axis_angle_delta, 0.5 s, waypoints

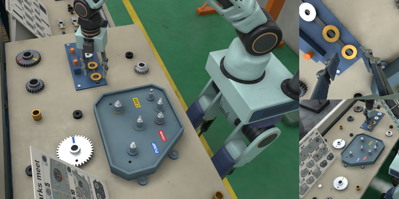R 473 -260 47, -1 0 -100, -88 47 1, 56. Base. Camera 605 551 828, -27 -60 -75, -94 34 7

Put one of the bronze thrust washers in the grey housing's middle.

position: 0.0 0.0 -1.3; rotation: 0.45 -0.18 -0.88 0.3
base: 0.0 0.0 0.0
